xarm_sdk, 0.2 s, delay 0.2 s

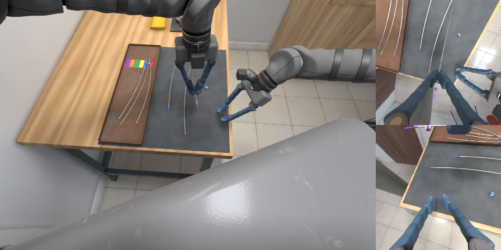R 350 -261 38, 4 62 -78, 100 -7 0, 18. L 411 -173 151, -8 2 -100, -27 -96 0, 0. Camera 80 -23 605, 43 -17 -89, -36 -93 0
right.set_servo_cartesian([349.5, -260.7, 38.4, -179.7, -38.7, 86.0])
right.set_gripper_position(123)
left.set_servo_cartesian([410.7, -172.5, 150.7, 179.9, 4.8, -15.4])
left.set_gripper_position(0)

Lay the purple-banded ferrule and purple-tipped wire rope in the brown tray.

right.set_servo_cartesian([376.0, -266.3, 38.9, -179.1, -39.3, 91.9])
left.set_servo_cartesian([426.3, -173.4, 187.7, 179.9, 4.9, -5.4])
